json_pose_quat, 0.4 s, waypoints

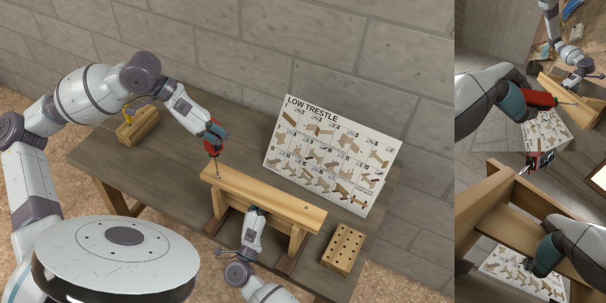R 660 1 100, 98 5 -20, 20 0 98, 22, tips 22 30 149, 30 79 150, 6 65 151. L 590 138 433, 49 -22 -84, 30 95 -7, 35, tips 21 -28 153, 29 -83 155, 5 -82 154. Base. Camera 7 -301 1222, 53 36 -77, 52 -85 -4
{"right": {"position": [0.660, 0.001, 0.100], "rotation": [0.434, 0.534, 0.560, 0.462], "gripper": 0.022, "thumb": [0.022, 0.030, 0.149], "index": [0.030, 0.079, 0.150], "middle": [0.006, 0.065, 0.151]}, "left": {"position": [0.590, 0.138, 0.433], "rotation": [0.271, 0.138, 0.950, -0.076], "gripper": 0.035, "thumb": [0.021, -0.028, 0.153], "index": [0.029, -0.083, 0.155], "middle": [0.005, -0.082, 0.154]}, "base": [0.000, 0.000, 0.000]}

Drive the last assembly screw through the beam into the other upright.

{"right": {"position": [0.659, 0.001, 0.101], "rotation": [0.435, 0.533, 0.563, 0.458], "gripper": 0.008, "thumb": [0.024, 0.070, 0.136], "index": [0.030, 0.065, 0.147], "middle": [0.007, 0.057, 0.148]}, "left": {"position": [0.589, 0.138, 0.422], "gripper": 0.020, "thumb": [0.026, -0.071, 0.138], "index": [0.029, -0.055, 0.145], "middle": [0.006, -0.069, 0.149]}}
